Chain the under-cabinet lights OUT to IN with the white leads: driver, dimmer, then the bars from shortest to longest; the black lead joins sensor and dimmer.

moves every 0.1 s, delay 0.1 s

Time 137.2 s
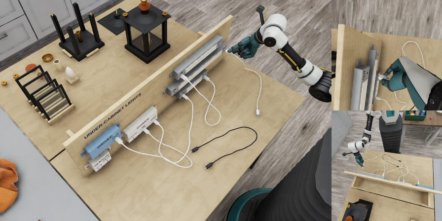C556 R572711477413549497544580540002t517535624i516558626m506545563r490543556l478542551e655705420

R493498506
R496499503
hold
hold
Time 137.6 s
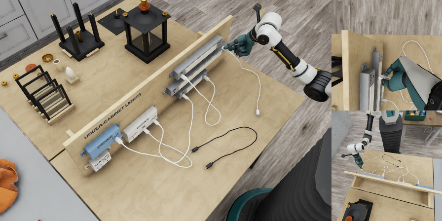C556 R569711480413549501545581538002t517535625i516558626m506545563r490543556l478542551e652704420

hold
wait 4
R499497501502498502500
R498497502504497504500
R497498503503498503500
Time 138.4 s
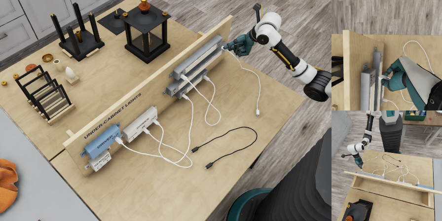C556 R568711481412547500543581540002t517535625i516558626m506545563r490543556l478542551e653705421

R496498503502499502500
R494497503
R494496502500500500500
R495496501i502487495
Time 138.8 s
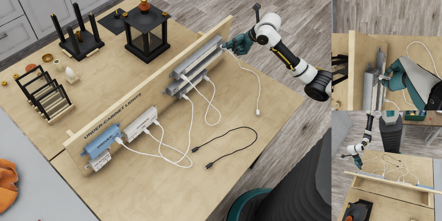C556 R566710483411545500541581542001t516535625i516558626m506545563r490543556l478542551e651704421

Rt503514495i503484494
Rt503516494i503482493
Rt503518493i504480492
Rt503520493i504478491
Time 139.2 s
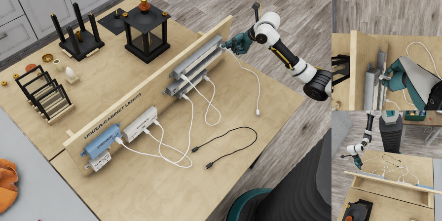C556 R566710483411545500541581542001t516535624i516558626m506545563r490543556l478542551e651703421

Rt504522491i504476489
Rt503521492i501475489
Rt504521492
Ri504476490
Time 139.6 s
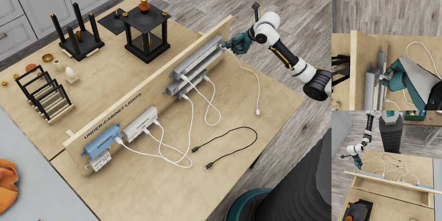C556 R566710483411546500541581542000t515536624i517558626m506545563r490543556l478542551e651704421

hold
hold
R495496500t505525489i504471486
R493495501t506533483i506464479
